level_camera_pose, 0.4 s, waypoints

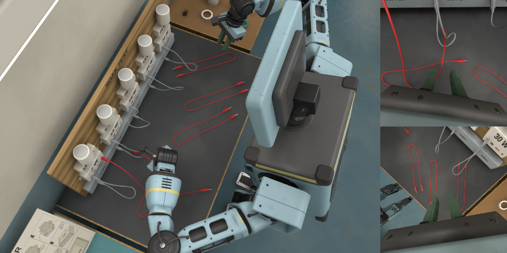R 144 1158 808, -24 96 -15, -55 0 84, 24. L -120 1341 372, -24 95 21, 64 -1 77, 32. Base. Camera 1446, 1 93 36, 100 -1 0
R536789452476596485445500584024 L470835343476595521564499577032 B500500500

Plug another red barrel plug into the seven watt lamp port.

L468846344476595521564499577032
